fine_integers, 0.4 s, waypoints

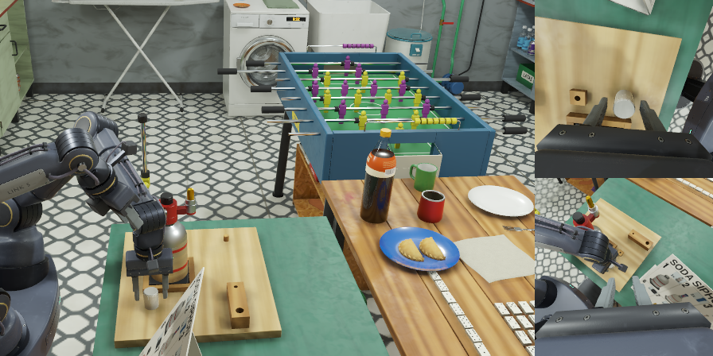R 404 -211 359, 37 34 -87, 68 -74 0, 30. L 432 -83 62, 0 0 -100, -100 -4 0, 58. Base. Camera 499 -1351 1041, 15 88 -46, 99 -14 5
40449,-21083,35862,-26702,-10428,-7145,3026,43225,-8308,6215,22706,-21711,-8,5773,0,0,0

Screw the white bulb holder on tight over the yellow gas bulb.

40451,-21086,35863,-26706,-10431,-7145,3026,43136,-8280,6212,22706,-21712,-23,1370,-3,1,1
